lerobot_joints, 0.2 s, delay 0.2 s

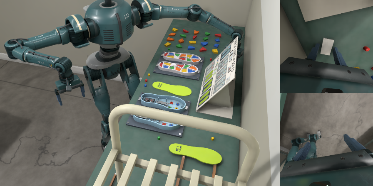R joints 82 93 -84 128 90 -89 36, 307 -383 972, -1 0 -100, -2 -100 0, 110. L joints 83 68 -110 41 109 -70 -103, 424 663 861, 0 0 -100, -96 -27 0, 46. Torso joints 414. Base. Camera 1347 -596 1850, -65 39 -65, 53 85 -2
{"right_j1.pos": 82.4, "right_j2.pos": 93.1, "right_j3.pos": -84.5, "right_j4.pos": 128.3, "right_j5.pos": 89.5, "right_j6.pos": -88.6, "right_j7.pos": 36.2, "right_grip.pos": 100, "left_j1.pos": 82.7, "left_j2.pos": 67.6, "left_j3.pos": -110.4, "left_j4.pos": 41.4, "left_j5.pos": 109.1, "left_j6.pos": -70.1, "left_j7.pos": -103.4, "left_grip.pos": 42, "t1.pos": 413.9, "forward.pos": 0.0, "left.pos": 0.0, "turn_left.pos": 0.0}

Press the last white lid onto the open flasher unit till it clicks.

{"right_j1.pos": 82.4, "right_j2.pos": 93.1, "right_j3.pos": -84.5, "right_j4.pos": 128.3, "right_j5.pos": 89.5, "right_j6.pos": -88.6, "right_j7.pos": 36.2, "right_grip.pos": 100, "left_j1.pos": 81.0, "left_j2.pos": 66.9, "left_j3.pos": -110.0, "left_j4.pos": 40.5, "left_j5.pos": 109.9, "left_j6.pos": -69.1, "left_j7.pos": -103.8, "left_grip.pos": 42, "t1.pos": 413.9, "forward.pos": 0.1, "left.pos": -0.1, "turn_left.pos": 0.0}
